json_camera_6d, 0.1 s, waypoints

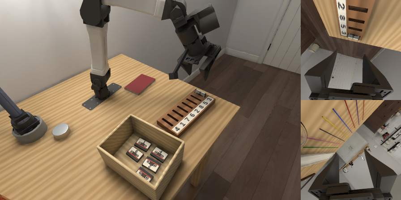R -411 314 251, 77 64 -2, 64 -77 -3, 75. L 179 -95 627, 54 50 68, -57 -38 73, 75. Camera 493, -6 -74 -67
{"right": {"position": [-0.411, 0.314, 0.251], "rotation": [0.033, -0.014, 0.999, 0.636, -0.771, -0.032], "gripper": 0.075}, "left": {"position": [0.179, -0.095, 0.627], "rotation": [-0.617, 0.783, -0.081, -0.573, -0.377, 0.728], "gripper": 0.075}}

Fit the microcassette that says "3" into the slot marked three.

{"right": {"position": [-0.411, 0.314, 0.251], "rotation": [0.033, -0.014, 0.999, 0.636, -0.771, -0.032], "gripper": 0.075}, "left": {"position": [0.175, -0.099, 0.624], "rotation": [-0.637, 0.764, -0.101, -0.559, -0.368, 0.743], "gripper": 0.075}}
